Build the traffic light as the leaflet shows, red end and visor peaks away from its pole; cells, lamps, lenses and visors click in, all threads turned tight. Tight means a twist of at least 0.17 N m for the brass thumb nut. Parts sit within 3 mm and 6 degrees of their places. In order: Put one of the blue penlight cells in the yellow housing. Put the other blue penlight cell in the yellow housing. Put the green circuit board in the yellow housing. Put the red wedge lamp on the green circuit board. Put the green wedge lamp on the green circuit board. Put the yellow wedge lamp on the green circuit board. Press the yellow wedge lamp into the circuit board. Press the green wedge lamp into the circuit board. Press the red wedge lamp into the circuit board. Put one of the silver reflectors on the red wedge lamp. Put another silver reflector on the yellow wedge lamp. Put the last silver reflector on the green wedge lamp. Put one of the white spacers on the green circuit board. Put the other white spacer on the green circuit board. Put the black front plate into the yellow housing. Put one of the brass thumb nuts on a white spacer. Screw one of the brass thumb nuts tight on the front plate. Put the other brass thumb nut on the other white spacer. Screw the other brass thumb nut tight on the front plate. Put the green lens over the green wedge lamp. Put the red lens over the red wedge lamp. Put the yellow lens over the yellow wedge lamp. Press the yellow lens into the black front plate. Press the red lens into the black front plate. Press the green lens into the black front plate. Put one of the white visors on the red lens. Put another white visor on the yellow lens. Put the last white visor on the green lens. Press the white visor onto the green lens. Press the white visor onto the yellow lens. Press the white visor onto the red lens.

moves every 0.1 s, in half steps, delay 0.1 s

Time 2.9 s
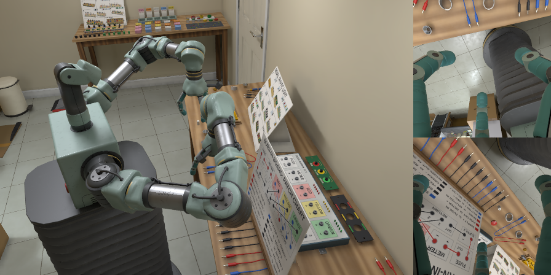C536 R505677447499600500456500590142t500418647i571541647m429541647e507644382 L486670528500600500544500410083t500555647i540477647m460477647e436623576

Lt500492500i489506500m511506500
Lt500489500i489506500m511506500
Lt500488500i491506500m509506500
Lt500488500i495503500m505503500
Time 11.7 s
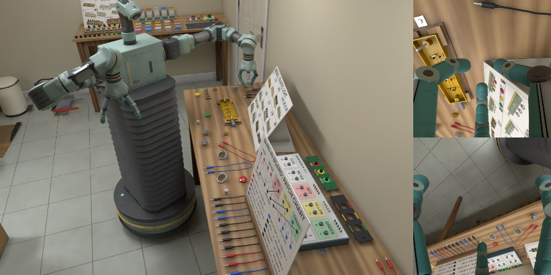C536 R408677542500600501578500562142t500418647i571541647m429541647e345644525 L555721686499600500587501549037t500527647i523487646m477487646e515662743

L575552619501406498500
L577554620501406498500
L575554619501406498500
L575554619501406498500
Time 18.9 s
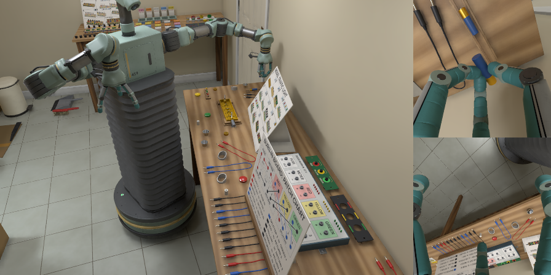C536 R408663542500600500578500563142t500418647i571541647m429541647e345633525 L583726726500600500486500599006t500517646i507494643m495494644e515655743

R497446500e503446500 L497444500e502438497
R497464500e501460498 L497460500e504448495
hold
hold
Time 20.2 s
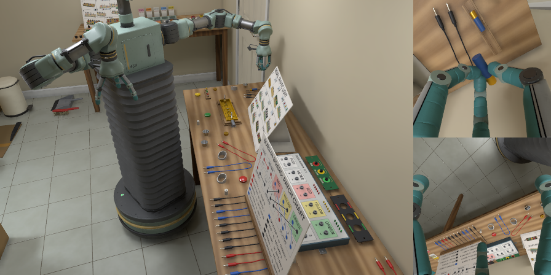C536 R408655542500600500578500562142t500418647i571541647m429541647e345623525 L579714721500600499496501600006t500517646i507494643m495494644e513644745

L403492380500572500500
L402496379500574500500
L400496380500574500500
L400496380500574500500
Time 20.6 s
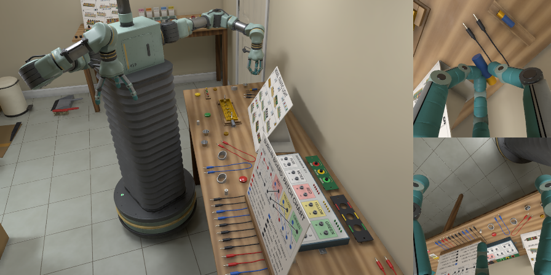C536 R408655542500600500578500562142t500418647i571541647m429541647e345622525 L565713703500600500532500595006t500517646i507494643m495494644e511644747

L399496379497574500500
L399496379499574502500
L399498379499574502500
L400500380499574502500
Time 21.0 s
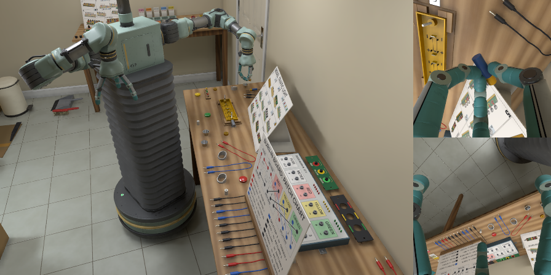C536 R408655542500600501578500562142t500418647i571541647m429541647e345622525 L551713685500600500566500575006t500517646i507494643m495494644e514643744

L400510380499574502500
L402522384499572502500
L409548392500566500500
L419572405500558500500e565508393
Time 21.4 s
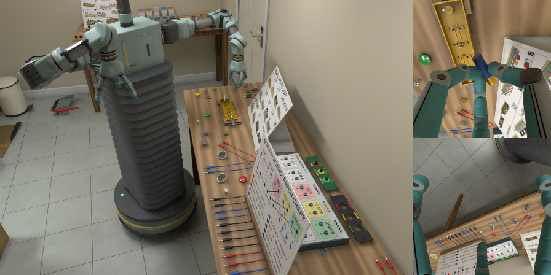C536 R408655542500600500578500562142t500418647i571541647m429541647e345622525 L536715667500600500590500545006t500517646i507494643m495494644e522641734

L438600427498544499500e554518400
L457616451497530500500e542524413
L474612475497518500500
L486592492
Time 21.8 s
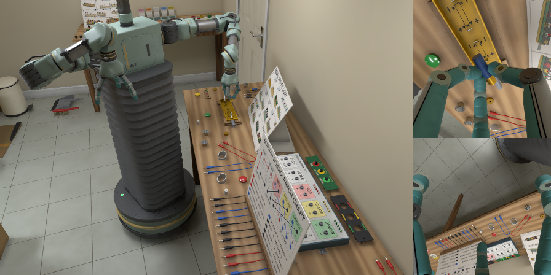C536 R408655542500600501578500562142t500418647i571541647m429541647e345622525 L526728654500600500598500519006t500517646i507494643m495494644e531643719

L493558500
hold
L497510500
hold
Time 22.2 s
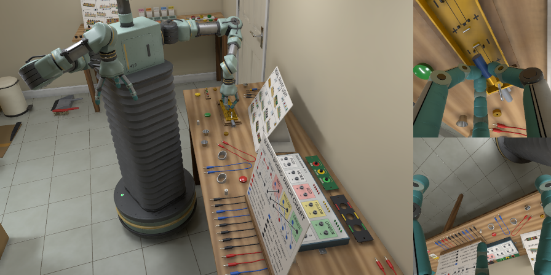C536 R408655542500600501578500562142t500418647i571541647m429541647e345622525 L524740652500600499599500515006t500517646i507494643m495494644e533647714

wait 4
L499496502
hold
hold
L500510503504498501500
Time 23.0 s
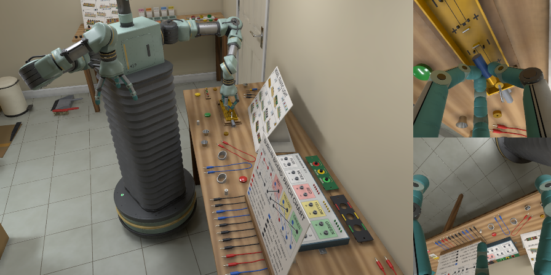C536 R408655542500600501578500562142t500418647i571541647m429541647e345622525 L524740652500600499599500515006t500517646i507494643m495494644e533647714

L499524504509498502500
L498534503
L498534503
L496532502503500500500
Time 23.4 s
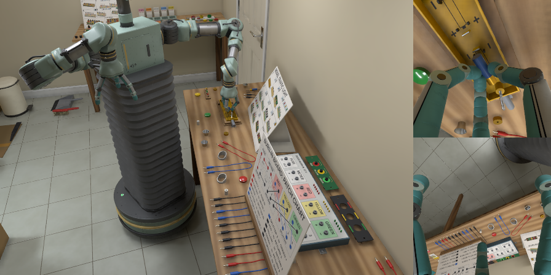C536 R408655542500600501578500562142t500418647i571541647m429541647e345622525 L524744653499600503599500516006t500517646i507494643m495494644e534648711

L499528502
L496528502
L499526502
L499520502
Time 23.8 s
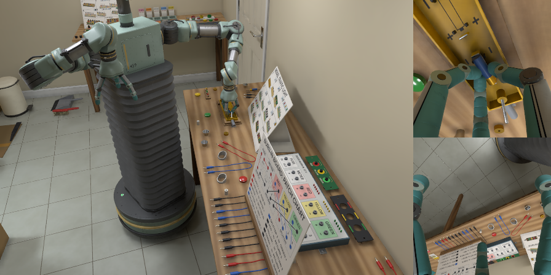C536 R407655542500600501578500562142t500418647i571541647m429541647e345622525 L524748653499600503599500516006t500517646i507494643m496494644e534650709

hold
hold
hold
R502498501 Lm512511490
Lt500489495i493506495m507508494
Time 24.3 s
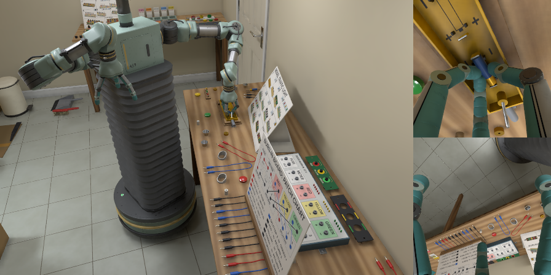C536 R407655542500600501578500562142t500418647i571541647m429541647e345622525 L524749653500600503599499516006t500517646i507494643m496494644e534651708

Lt500497499i503500501m495501500
Lt500503501i510496503m487496503
Lt500504501i512496503m486496503
Lt500505501i512496503m485496503
Lt500506502i512497503m484496504
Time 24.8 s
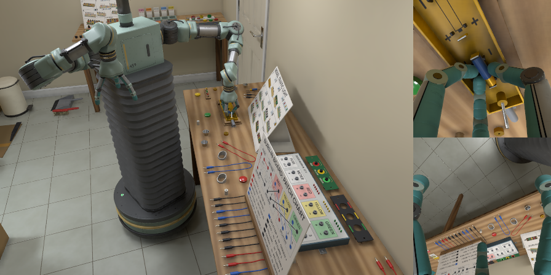C536 R407655542500600501578500562142t500418647i571541647m429541647e345622525 L524749653500600503599499516012t500517645i511491644m492491643e534651708

Li514497504m482496505
Lt500507503i515496505m480496506
Li516496505m478495506
Lt500507503i518496505m476495507
Lt500507503i519495506m475495507
L499506502t500507503i519495506m473495508
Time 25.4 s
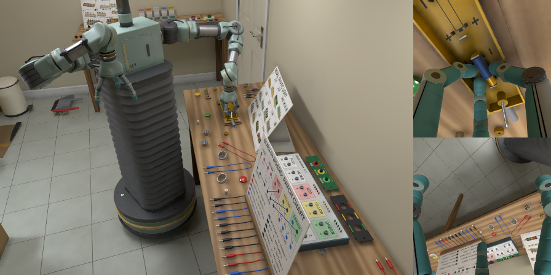C536 R407655542500600501578500562142t500418647i571541647m429541647e345622525 L524749653499600503599500516016t500519646i512491644m491491643e534651708

L500488503i519495506m472494508
L500466503t500506502i515495504m471494507
L503428502501502498500i510495502m473495505
L505392509501506498500i503498500m488497501
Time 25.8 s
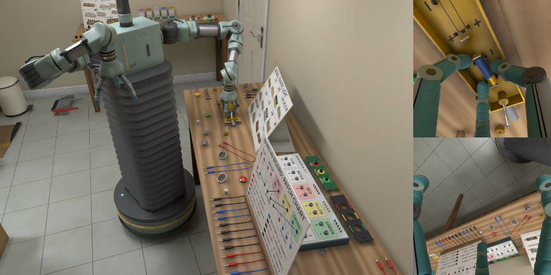C536 R407655542500600501578500562142t500418647i571541647m429541647e345623525 L524748653499600503599500516040t500523648i529489650m471488649e534651709

L513368525500516500500t500498499i491501498m512502498
L522366547500528500500t500495499i487503497m520503497
L538388575499544502500t500495498m518504496
L553416599499558502500t500497499i494502498m510502498
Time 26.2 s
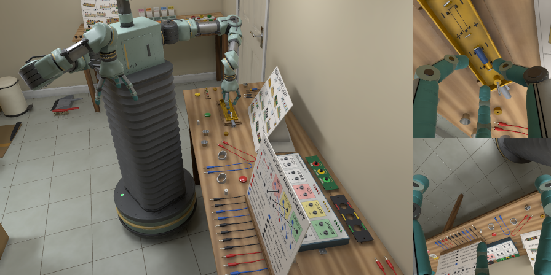C536 R408655542500600501578500562142t500418647i571541647m429541647e345622525 L526731655500600504600500510039t500524648i525487648m472487649e531644718

L565454616499568502500i497501499
L570482625499576502500
L572506629499578502500e431508586
L574520630499580502500e437510572
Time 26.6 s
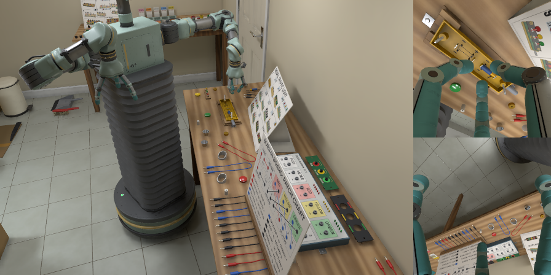C536 R408655542500600501578500562142t500418647i571541647m429541647e345622525 L535721671500600503598501479027t500521647i519489647m481489647e521642736

L574528630499580502500e444512560
L574532630498580499500e452506549
L572532629498582499500
L572532629498582499500
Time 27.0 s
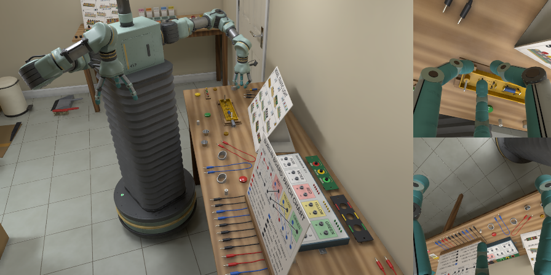C536 R408655542500600501578500562142t500418647i571541647m429541647e345622525 L547725690499600502581502441026t500521647i519489647m481489647e512644746

L574530630498580499500
L574530630498580499500
L574532627498578499500e502502497
L567536620500574497500e509506492
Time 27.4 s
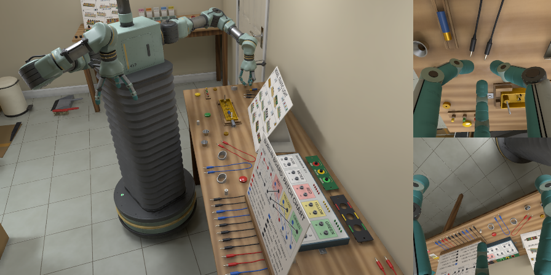C536 R408655542500600501578500562142t500418647i571541647m429541647e345622525 L558731710499600500550501414026t500521647i519489647m481489647e508643750

L552542590500558497500
L534546561501540498500
L516536532
hold
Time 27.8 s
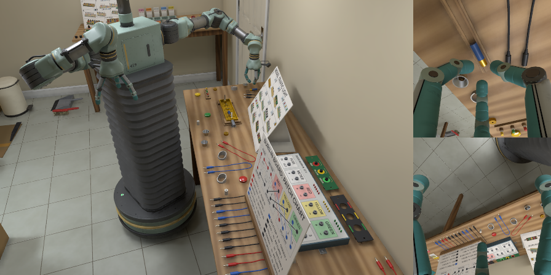C536 R408655542500600500578500562142t500418647i571541647m429541647e345623525 L567737725500600500520500402026t500521647i519489647m481489647e510644748

hold
hold
hold
hold
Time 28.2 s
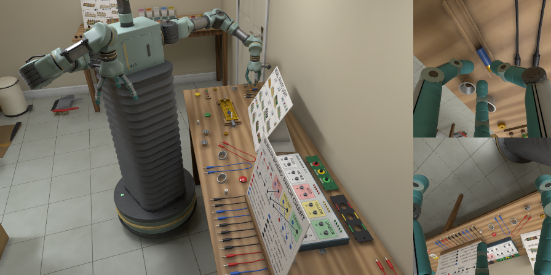C536 R408655542500600501578500562142t500418647i571541647m429541647e345623525 L568740727500600500516500401026t500521647i519489647m481489647e511644747

Lt500504500i503498500m497498500
Lt500506500i505497500m495497500
hold
hold
L497498500
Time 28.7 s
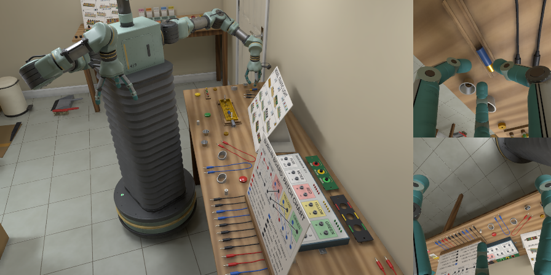C536 R408655542500600500578500562142t500418647i571541647m429541647e345622525 L568740727500600500515500401036t500526647i522487647m478487647e511644747

L496510499498500499500
L494522498
L494536498
L494542498e525498474
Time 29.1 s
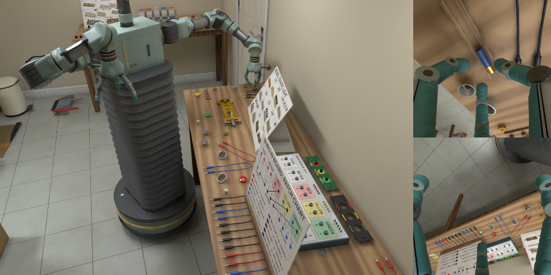C536 R408655542500600500578500562142t500418647i571541647m429541647e345622525 L568742727500600500515500401038t500527647i523486647m477486647e512644746

L494544498500502500500e529496469
L496538499e529496469
L496526499
hold
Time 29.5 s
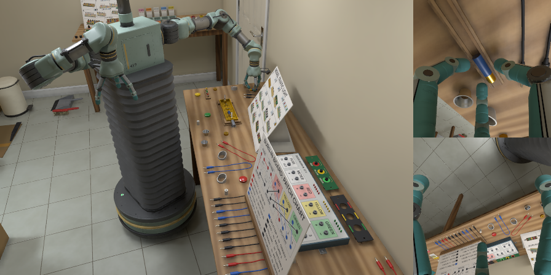C536 R408655542500600500578500562142t500418647i571541647m429541647e345622525 L568749726500600500515500401038t500527647i523486647m477486647e515644743

hold
hold
hold
hold
Lt500496500i496502500m504503500
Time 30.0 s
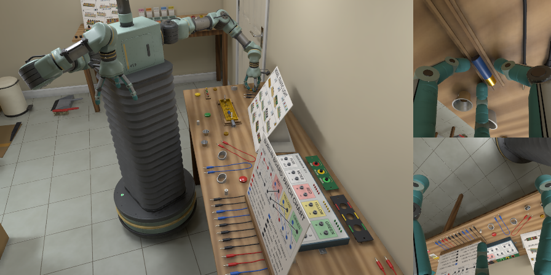C536 R408655542500600501578500562142t500418647i571541647m429541647e345622525 L567750726500600500514500401038t500527647i523486647m477486647e517644741

Lt500495500i496503500
Lt500495500i496503500m505503500
Lt500495500i495503500m505503500
Lt500495500i495502500m505502500
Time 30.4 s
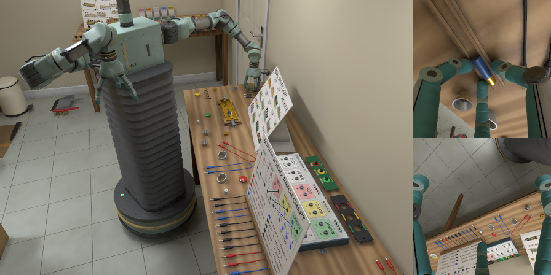C536 R408655542500600501578500562142t500418647i571541647m429541647e345622525 L567750726500600500514500401028t500522647i520489647m480489647e517644741

Lt500495500i498501500m505502500
Lt500495500i501500500m505503500
Lt500499500m505503500
Lm505504500
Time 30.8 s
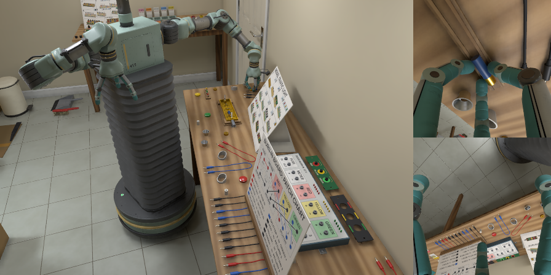C536 R408655542500600501578500562142t500418647i571541647m429541647e345622525 L567750726500600500515500401022t500517647i518489647m484490647e517644741

Lt500501499m506504499
Lm506505499
Lt500496498i496502498m505504497
L500500500t500489496i488506494m512508493
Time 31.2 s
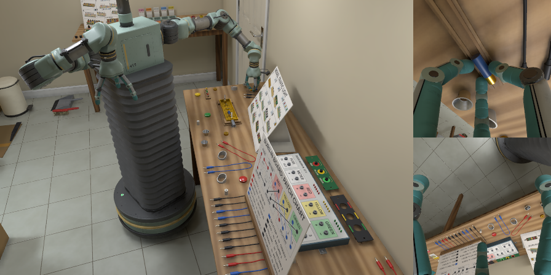C536 R407655542500600501578500562142t500418647i571541647m429541647e345622525 L567750726500600500515500401021t500519647i519490647m487492648e517644741

Lt500484493i482510490m518511488
Lt500483492i483511490m518514487
Lt500483492i490510494m513515489
L497494500i494509496m510516491
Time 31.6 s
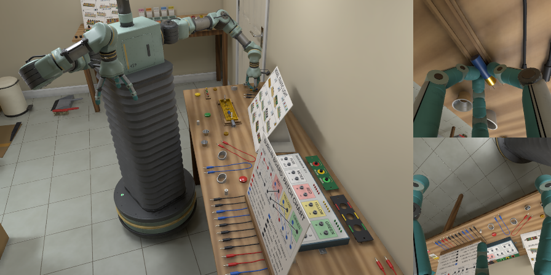C536 R408655542500600501578500562142t500418647i571541647m429541647e345622525 L568750726500600500514500401009t500516646i508492642m495491644e517644741

L497476500t500484492i495509496m509517490
L494452498500498500500i490509493m512513489
L489418489500490500500
L474392475500478500500
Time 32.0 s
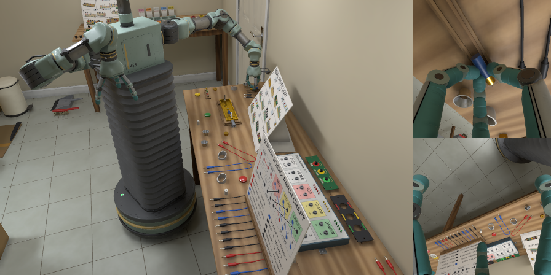C536 R408655542500600500578500562142t500418647i571541647m429541647e345622525 L568747726500600500515500401007t500516646i508493643m496493643e516644742

L452394451500456500500m510511492
L432412425501436498500
L415444404501420498500
L406470392500410500500
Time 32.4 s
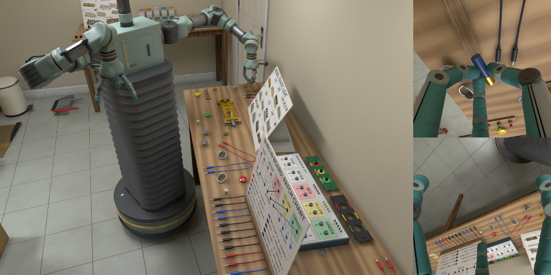C536 R407655542500600500578500562142t500418647i571541647m429541647e345622525 L561732719500600500536500407007t500516646i508493643m496492643e508640750

L401486386500404500500
L398494383499400502500
L396496382500400500500
L395498384500400500500
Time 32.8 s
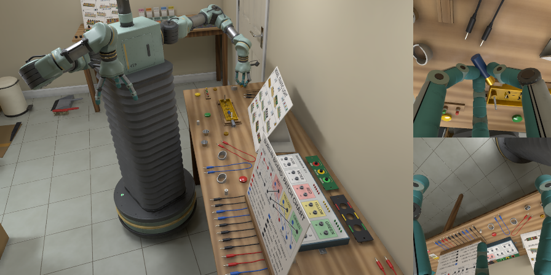C536 R408655542500600501578500562142t500418647i571541647m429541647e345622525 L547730701501600501576500435007t500516646i508493643m496492643e507639751

L395496384500400500500e541520461
L397500385497402500500
L403514390497406500500
L413532403499416502500
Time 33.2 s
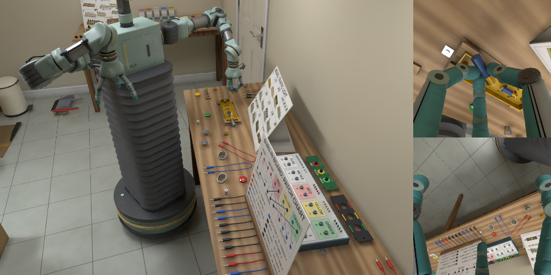C536 R408655542500600501578500562142t500418647i571541647m429541647e345623525 L531731684501600501598499480007t500516646i508493643m496492643e512642746

L435550430499438502500
L461558459500462500500
L481546483
L491526495500492500500
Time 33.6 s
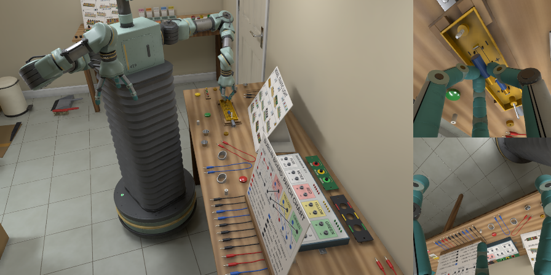C536 R408655542500600501578500562142t500418647i571541647m429541647e345623525 L522738673500600501599500511007t500516646i508493643m496492643e521644735

hold
hold
hold
hold
L501512498500496500500
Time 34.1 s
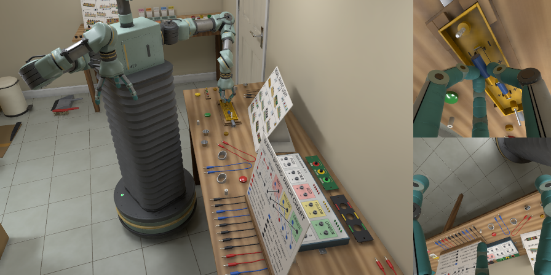C536 R408655542500600500578500562142t500418647i571541647m429541647e345623525 L521740673500600501599500514007t500516646i508493643m496492643e523645733

L502524497500492500500
L501532498e519504472
L501532498
L500530500
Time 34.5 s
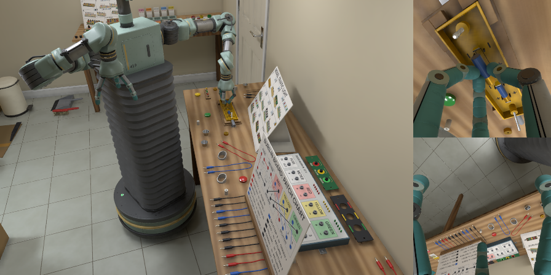C536 R408655542500600501578500562142t500418647i571541647m429541647e345623525 L522743672500600501599500517007t500516646i508493643m496492643e524646731

L499530502
L497530500
L497526500
L497520500m509512492
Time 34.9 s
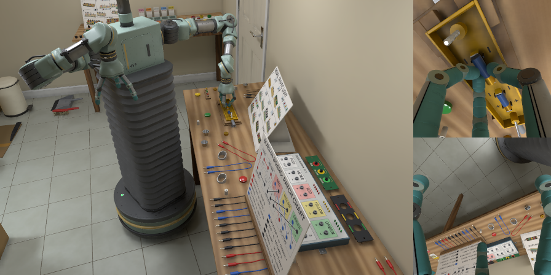C536 R408655542500600500578500563142t500418647i571541647m429541647e345622525 L522748672500600501599500517007t500515646i508493643m496492643e526647728

Lm510512491
hold
hold
hold
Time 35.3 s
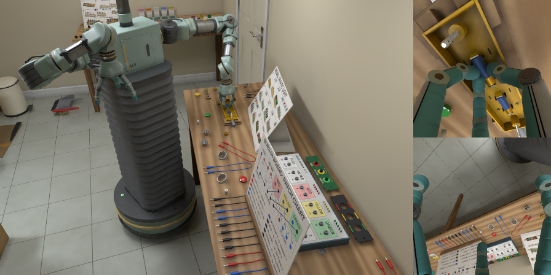C536 R407655542500600501578500562142t500418647i571541647m429541647e345622525 L522749672501600501598499517007t500515646i508493643m497493643e527647727

L499510502t500486493i492507494m509509493
Lt500494497i499503499m500504498
Lt500502500i507499503m490498503
Lt500506501i510497504m486496504
Lt500506502i511497505m485495505
Lt500506502i512497504m484496504
Lt500507503i513496505m483496505
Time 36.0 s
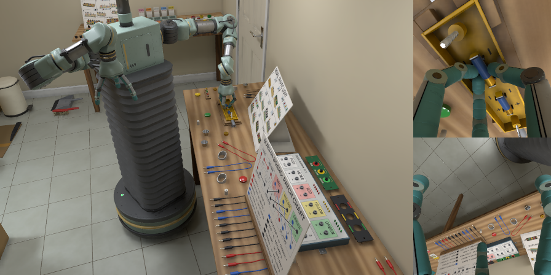C536 R407655542500600501578500562142t500418647i571541647m429541647e345622525 L522750672500600501599499517012t500517645i511492644m493490643e527647727

Lt500507503i514496505m481495505
Lt500508503i515495505m479495506
Lt500509503i517495505m477495506
L499496502t500509504i518495506m475495507
L499476502t500509504i519494506m474495507
L500444503500498500500t500509503i520494505m472495507
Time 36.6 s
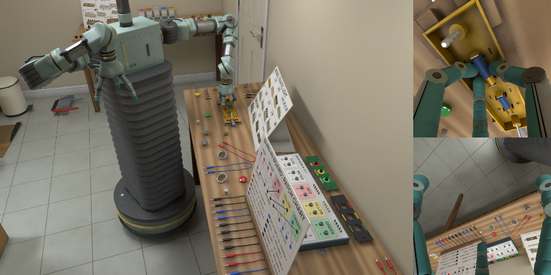C536 R407655542500600501578500562142t500418647i571541647m429541647e345622525 L522749672500600501599500517020t500521647i514491646m486489645e527647727

L499408504500494500500i515495503m483497503
L495374506500484500500t500504501i501499500m505502499
L486356512500466500500t500497499i491502498m515504497
L478368519500442500500t500494498i488503497m516504497
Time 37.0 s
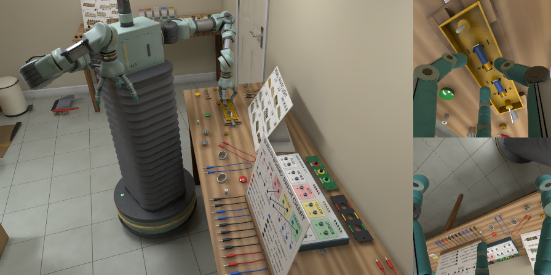C536 R408655542500600501578500562142t500418647i571541647m429541647e345622525 L522736672500600501598500521047t500528649i529486650m468487649e523644733

L472398526500416500500m510502498e450496558
L467438533500398500500t500497499i495502499
L466472534500388500500
L468500531500398500500t500499500
